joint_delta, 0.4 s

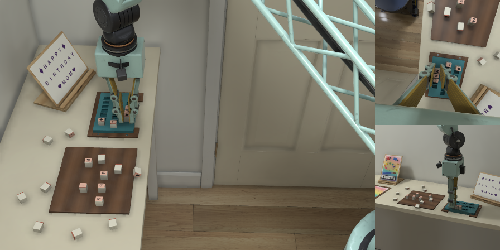R joints 48 58 94 0 28 42, 590 -626 47, 0 0 -100, 100 0 0, 17. Torso joints 244. Base. Camera 406 424 1035, 1 -71 -70, -100 -2 1

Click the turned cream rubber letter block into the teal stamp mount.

R500512495501495500492 B500500500
